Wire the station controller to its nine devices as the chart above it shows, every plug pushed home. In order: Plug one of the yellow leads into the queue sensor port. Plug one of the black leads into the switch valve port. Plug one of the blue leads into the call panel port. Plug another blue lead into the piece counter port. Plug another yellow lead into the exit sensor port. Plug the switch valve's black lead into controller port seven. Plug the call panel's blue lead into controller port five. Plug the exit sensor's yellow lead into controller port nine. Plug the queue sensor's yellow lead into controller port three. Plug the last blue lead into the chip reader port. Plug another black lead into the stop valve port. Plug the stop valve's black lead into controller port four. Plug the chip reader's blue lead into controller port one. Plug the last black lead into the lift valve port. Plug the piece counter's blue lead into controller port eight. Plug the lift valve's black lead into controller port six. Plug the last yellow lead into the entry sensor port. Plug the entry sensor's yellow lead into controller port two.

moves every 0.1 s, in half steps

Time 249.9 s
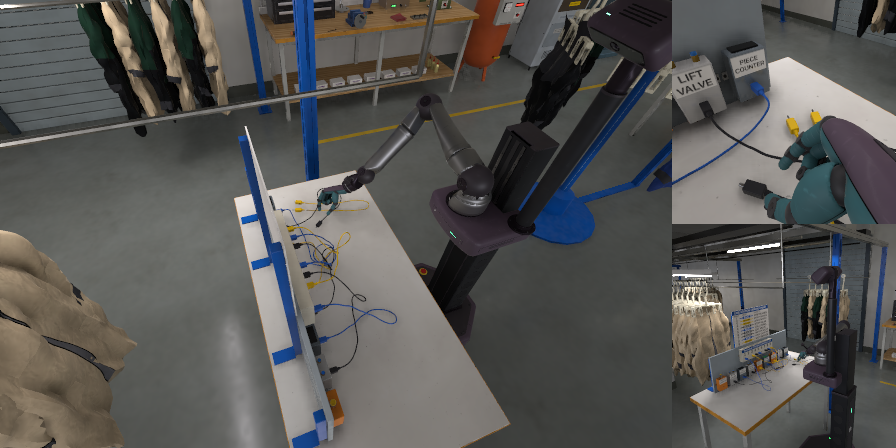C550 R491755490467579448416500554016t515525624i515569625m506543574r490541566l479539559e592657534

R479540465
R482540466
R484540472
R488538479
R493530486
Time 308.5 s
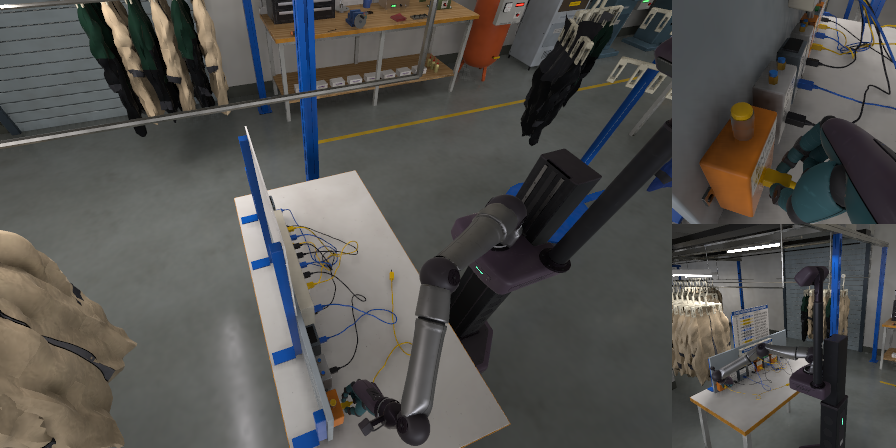C550 R510755302453587486471499596001t514536623i516561625m506545563r490543556l478542551e569676360

hold
hold
hold
R501496502t507524490i505475488
R499496503t502508497i501491497
Rt500499500i500501500
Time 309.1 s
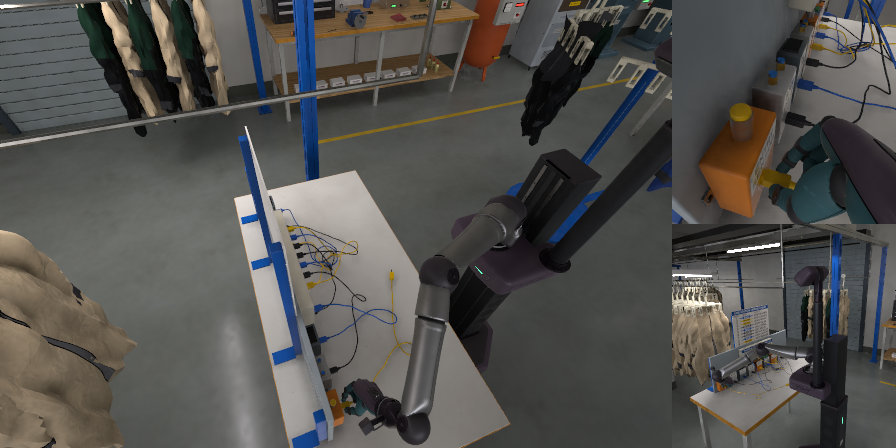C550 R510755302452587486470499596003t514535624i515561625m506545563r490543556l478542551e569675361

R501492504t500497500i500503500
R520476514t501496500i500505500
R543456532499498503500t501493500i500505500m500499505r500498504l501498502
R568438561498498505500i500503500m500499504r500499503l501497503
R581432588496498508500t500497501i499500500m500499507r500498507l500498505
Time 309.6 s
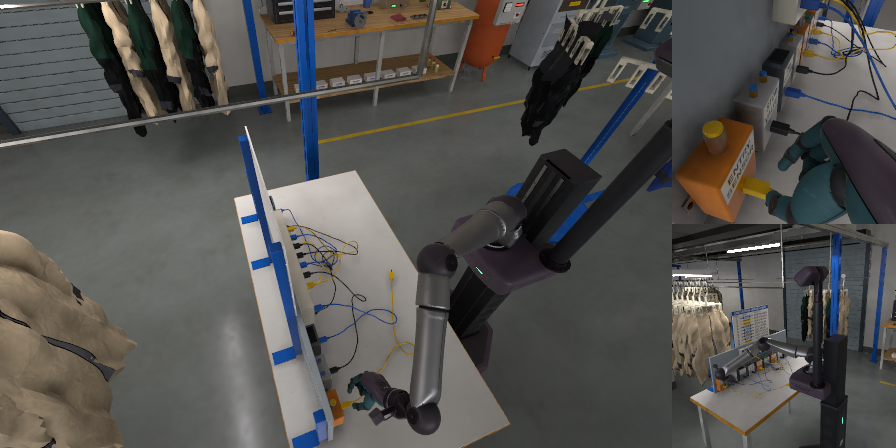C550 R515750306451586485470500595012t515528624i515567625m506544566r490542559l479540553e566667365

R569440614496498512500r500499504l500499504
R542456627494496515500i500499500m500501504r500500504
R490484613494496513500m500501503r500500502l501500502
R445508587494496513500m500500502r500500502
R425522551m500500502r500500502l500500502
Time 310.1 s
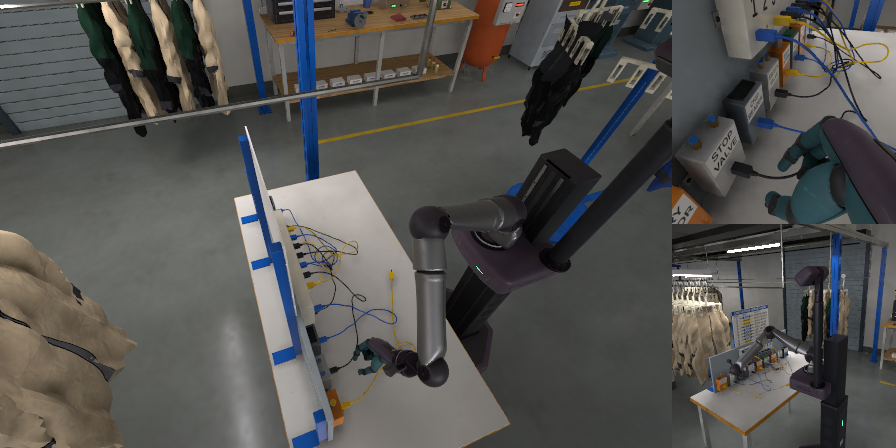C550 R518743327444580480467501594013t515527625i515567625m506544572r490541564l479539558e560650381

R429524527496498508500m500500502r500500502
R451516513r500499501
R475508507
hold
R499498503500500500500
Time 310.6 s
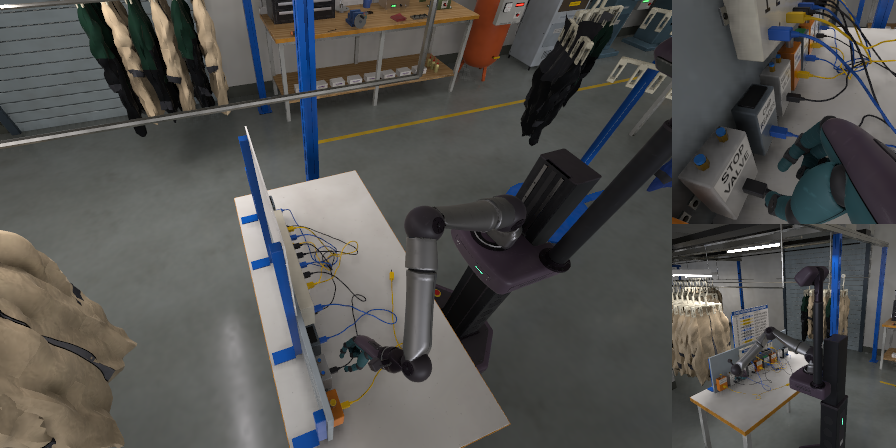C550 R510746329442579478466501594013t515527625i515566625m507544574r490540566l478539559e558652384

hold
hold
R493510498
R483522493
R475532490
R471534489
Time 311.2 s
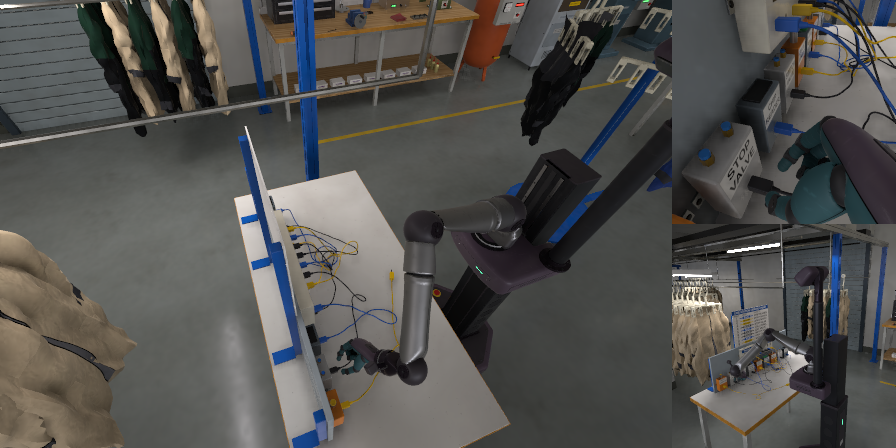C550 R507749328442579479466501594013t515527625i515566625m507544574r490540566l478539559e558655382

R476532491
R478526493
R485518494
R490512497
R496506499
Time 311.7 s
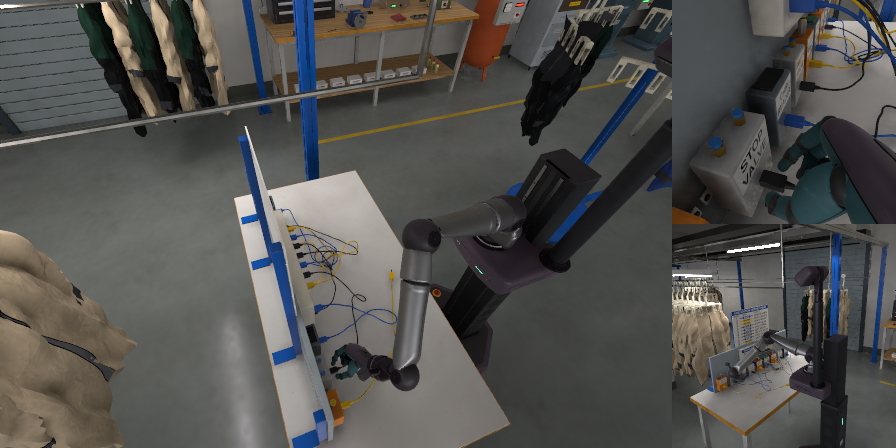C550 R504754326442579479466501594013t515527625i515566625m507544574r490540566l478539559e558661380

R498502501
hold
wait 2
Rt500506500i500495500
hold
Rt500506500i500495500
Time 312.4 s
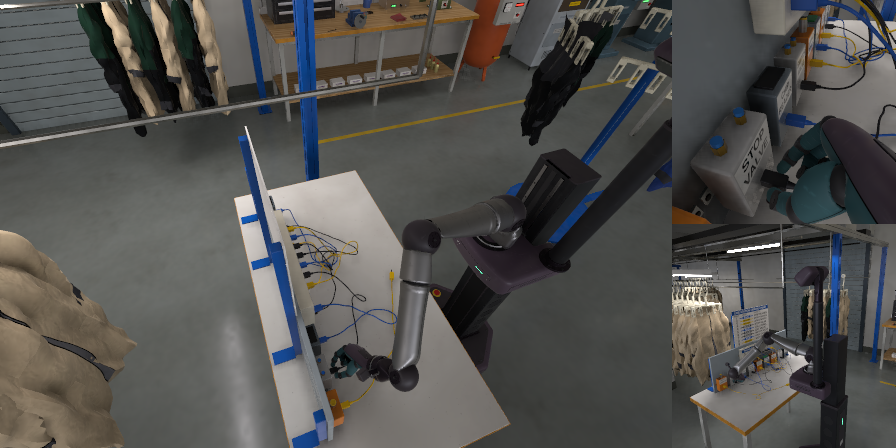C550 R503754326442579479466501594006t515532625i515563626m507544574r490540566l478539559e558661380

Rt500505500i500500499
R501498502t500505500i500501500
Rt500502500i500498500
Rt501505498i501491498m500499499
Rt501510496i502485496m500500497r500500497l501501498
Rt502515494i503482494m500500497
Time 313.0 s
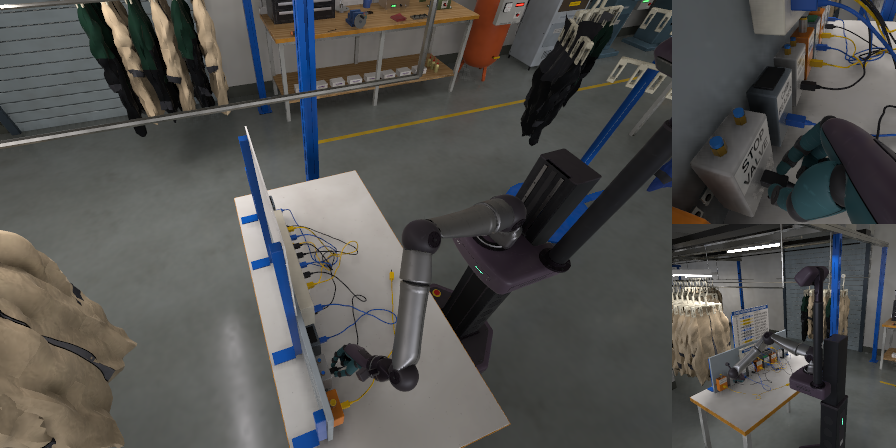C550 R503754326442579479466501594002t515535625i515562626m507544574r490540566l478539559e558661380

Ri503484494m500500497r500500497l501501497
Rm500500497r500500497
Rm500500497l500500498
Rt500510497i501489497m500500497r500500497l500500498
Rt500506498i501493498m500500497r500500497l500500498
Rm500500497l500501498
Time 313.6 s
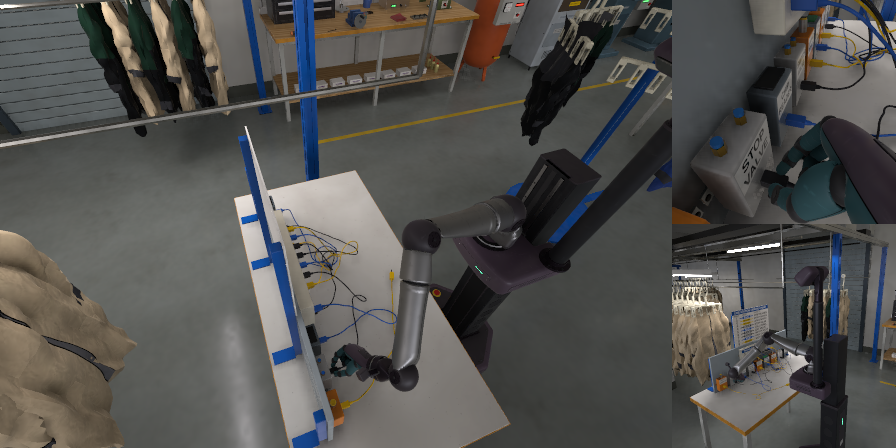C550 R503754326442579479466501594002t515536624i515562625m507544567r491540559l479540554e558661380

Ri501492498m500500497r499501498l500501498
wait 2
R500496500t501511497i502488496r500502500
R497496497t501515495i503483494r500502499
Rm500501499l500501499
Rt502517494i503482493
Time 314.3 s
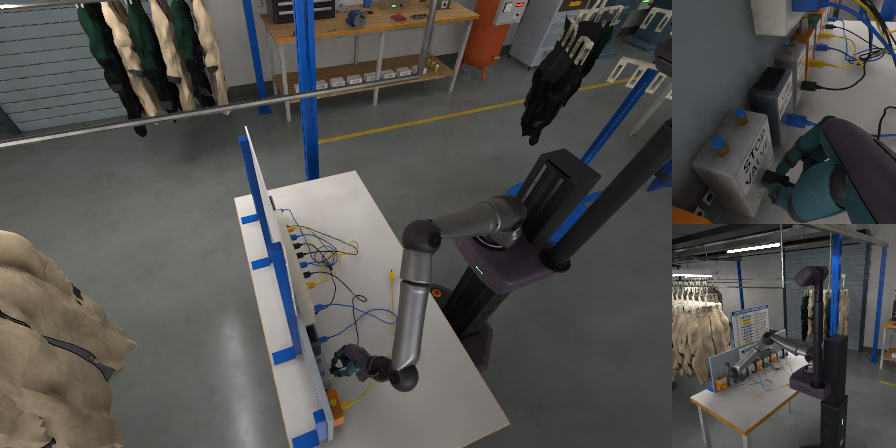C550 R503754326442579479467501594001t515536624i515561625m507544564r490542557l478541552e558661380

Rt503520492i504478491
Rt502521491i504477490r500501499
Rt503522490i504477490
Rt504526487i503475488m500500499
Rt504528485i501473485
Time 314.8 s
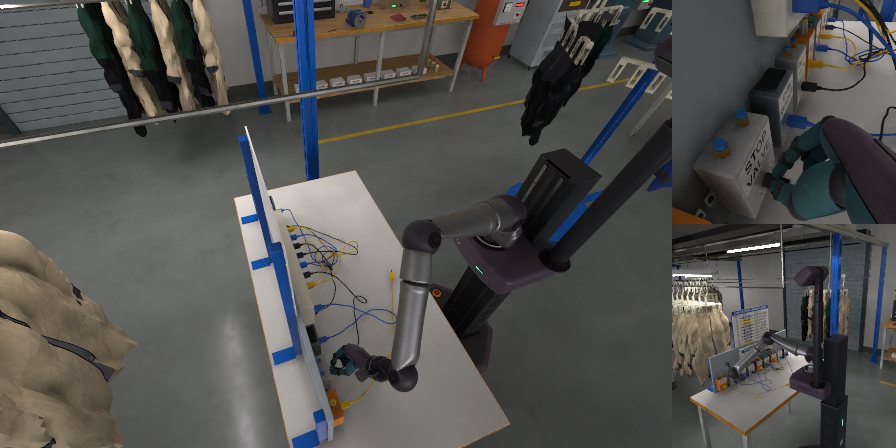C550 R503754326442579479467501594000t514540623i519555624m507545563r490543556l478542551e558661380

hold
hold
R499500498
R497500497
R494500496
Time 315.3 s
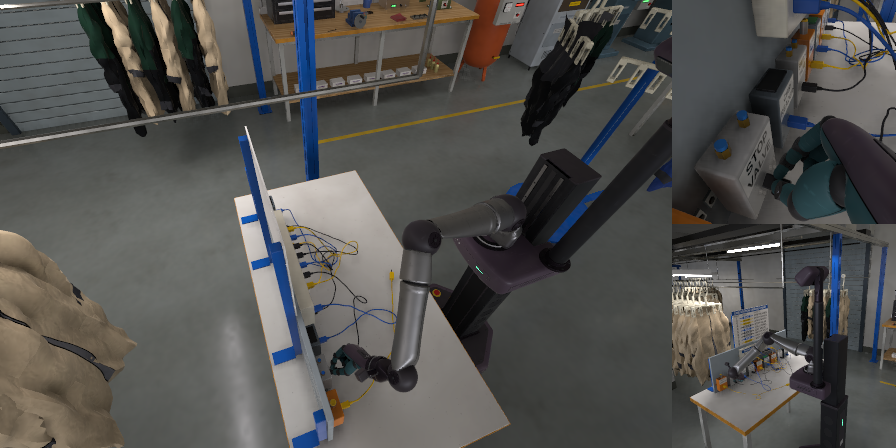C550 R502753326442579479467500594000t513540623i518555624m507545562r490543556l478542551e558661380

R494500494
R494500494
R494500494
hold
hold
R499502498
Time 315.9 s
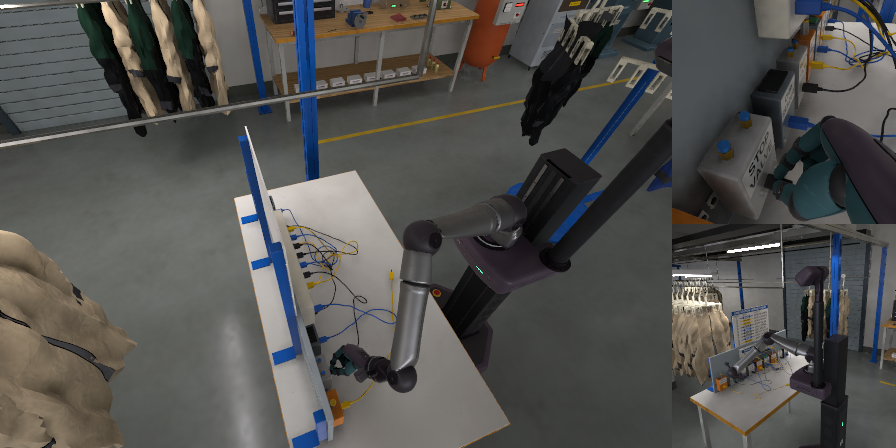C550 R502753326442579479467500594000t512541623i518555624m507545562r490543556l478542551e558662379

R502504499
R505504502
R507504502
R507504502
hold
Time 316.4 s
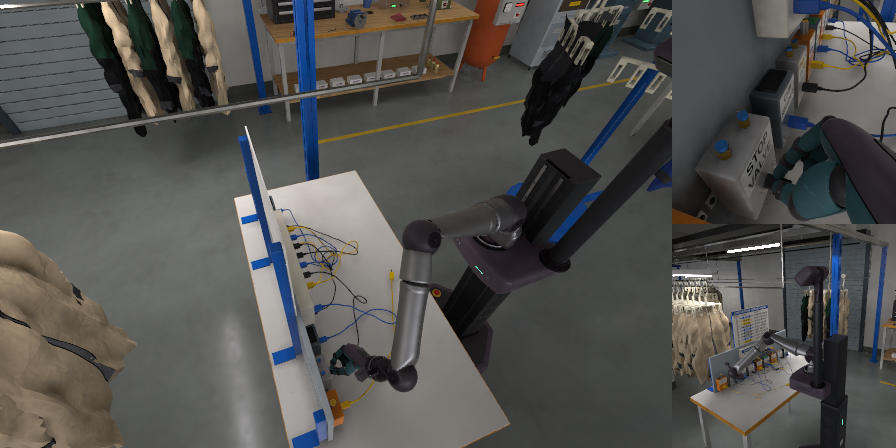C550 R502753326442578479467501594000t513541623i518555624m507545562r490543556l478542551e558661380

hold
hold
Rt506527486
Rt505518492i502482491m500499503r500499502l501499501
Rt503499499i499499499m500498507r500499503l501499503
Rt503485501i498512501m499500507r500498508l501498507
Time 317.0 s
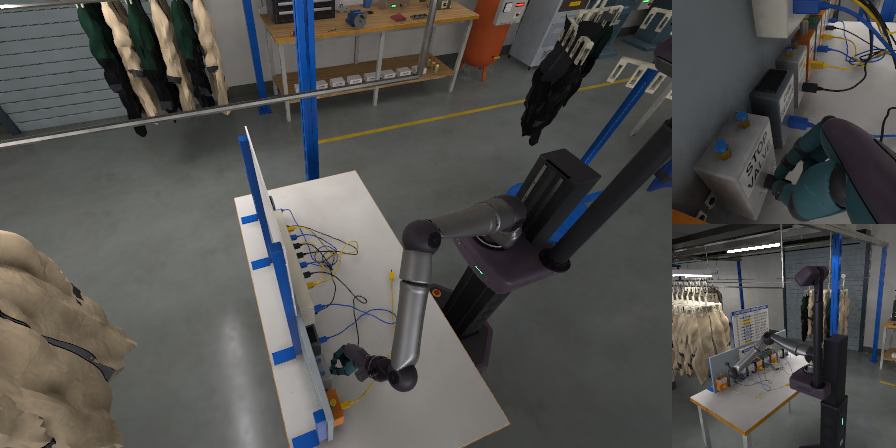C550 R502753326441578479467501594000t512540623i517555623m507544564r490543557l479541552e558661380

Rt502483501i498515502m499500505r500498507
Rt501485502i498515502l500499504
Rt500494501i499506501m500500502r500499503l500500502
Rt500499500i500501500m500500502
Rt500501500i500498500m500500502l500500501
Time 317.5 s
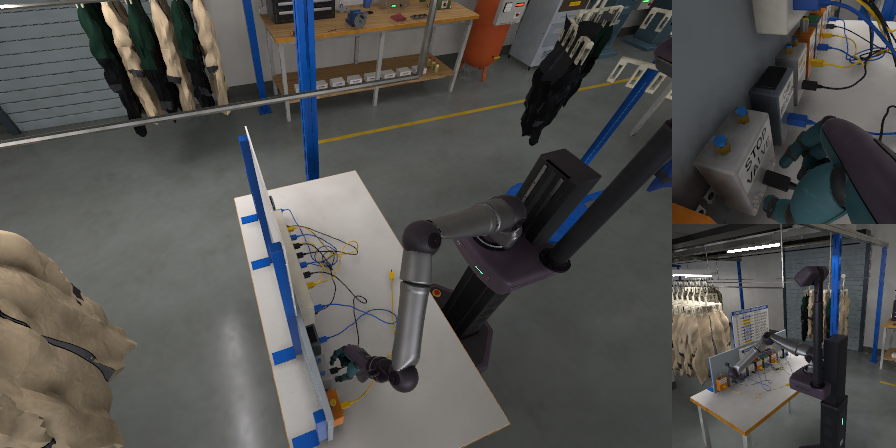C550 R503754326442579479466501594019t515523624i515571626m506544571r490540566l479540559e558661380

Rm500500502
Rm500500502
Rm500500502
hold
R503500501510500503500
R503502501522500507500
R504506501529500511500
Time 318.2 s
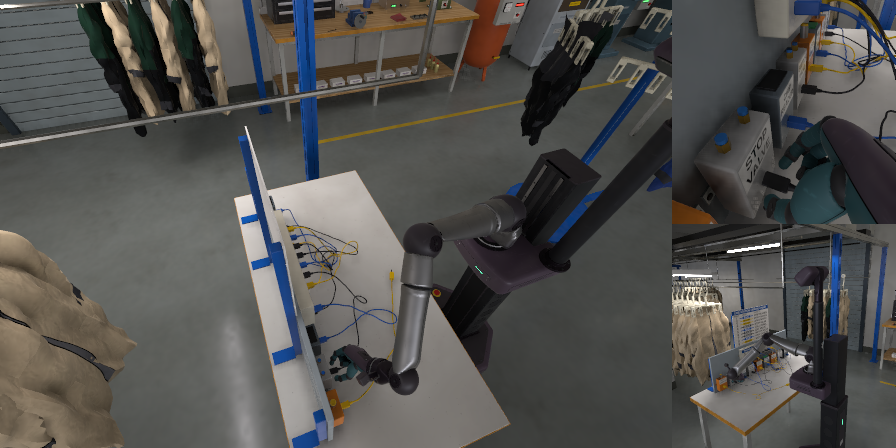C550 R503754326441579483466494594017t515524624i515570626m506543574r490540566l479540559e558662378

R504508501532500512500
R503506501529500511500
R503504501524500509500
hold
R503500501508500504500
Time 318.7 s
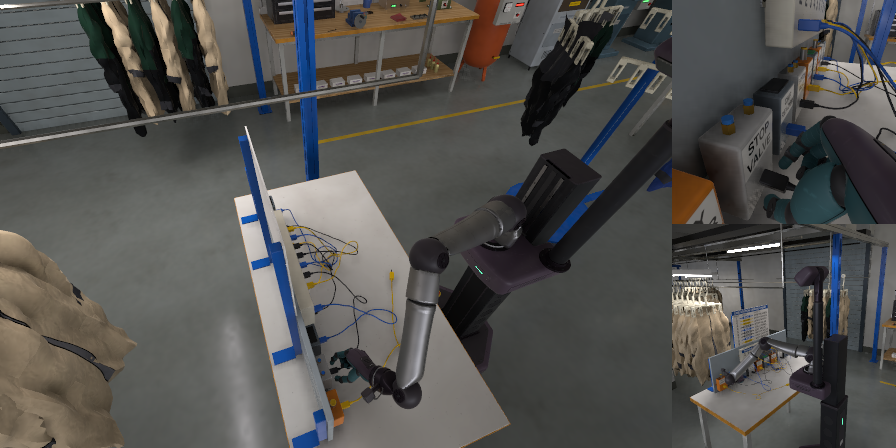C550 R503756326436577497467477592017t515524624i515570626m506543574r490540566l479540559e562668370

hold
hold
hold
Rt500505500i500494500
hold
Rt500505500i500494500
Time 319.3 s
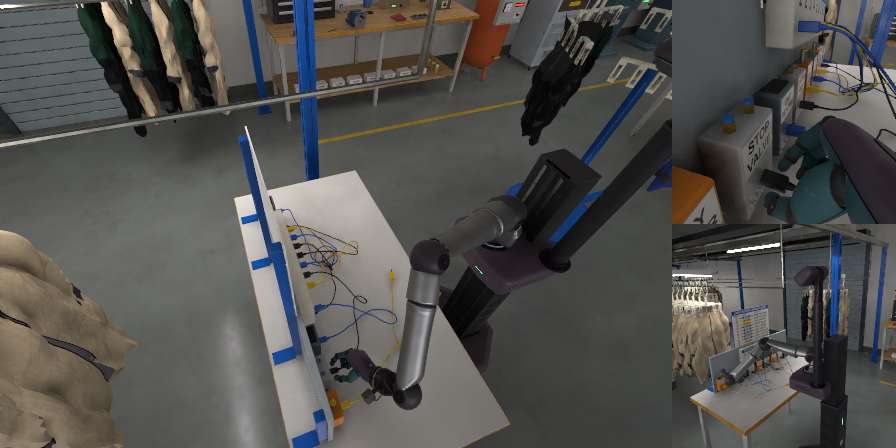C550 R503756326436576497467476591011t515528624i515565626m506543574r490540566l479540559e563669369

Rt500504500i501494500
Rt500504500i501494500
Rt500504500i501494500
Rt499500500i500498500
Rt500506498i501493497m500500499r500500499l500500499
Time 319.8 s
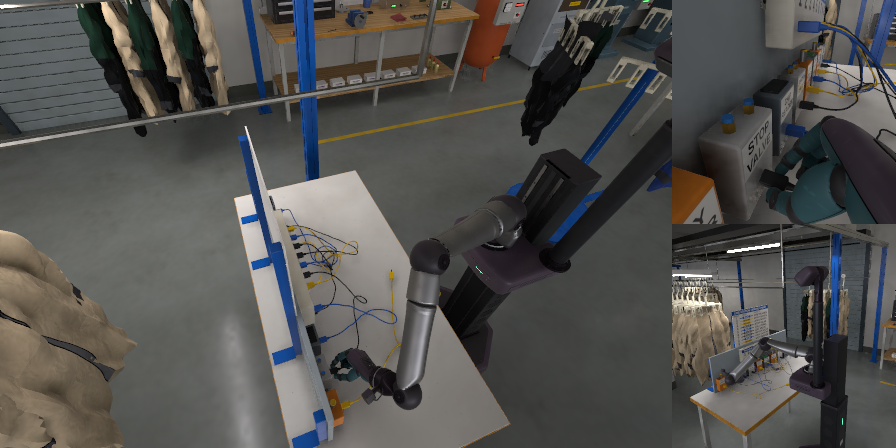C550 R503756326436576497467476591005t515531625i516560626m506544574r490540566l479540559e563668369

R501498502t501512496i502487495m500500497r500500497l500500497
Rt502516495i503483494
Ri502484494m500500497r500500497l501501497
Rm500500497r500500497l501501498
Rm500500497r500500497l501501498
Rm500500497r500500497l500500498
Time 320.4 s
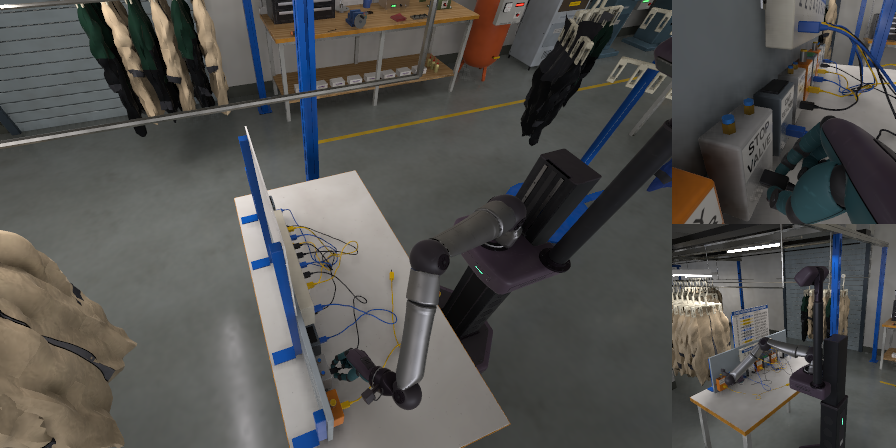C550 R503756326436576497467476591003t515533624i516559625m506544569r490540561l479541555e563668369

hold
Rm500500497r500501497l500500498
hold
Rm500500497l500501498
Rm500500497r500501498
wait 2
R498498501t502523491i504477490m500501500r499502500
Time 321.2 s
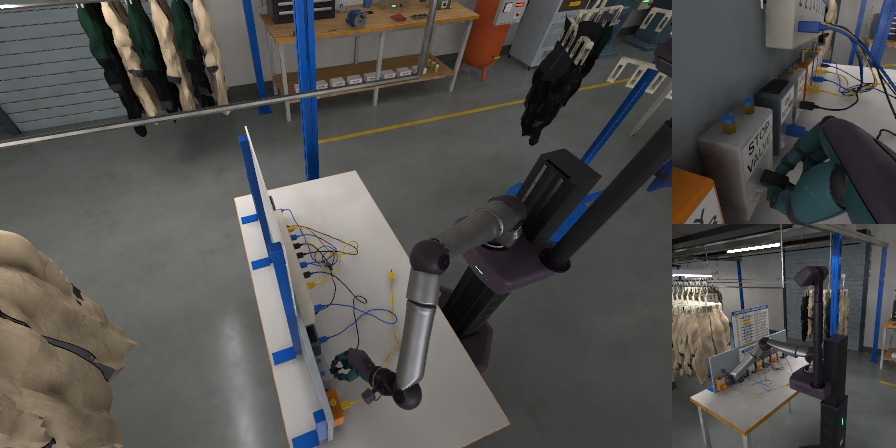C550 R503756326436576497467476591003t515533624i516559625m506544563r490541556l478541551e563668369

R495498498t503529488i506471486m500501500
R492498496t503529487
R490498497i504469485m500500499r500500499
R491498499t505528488r500500499
R491498499i506469485
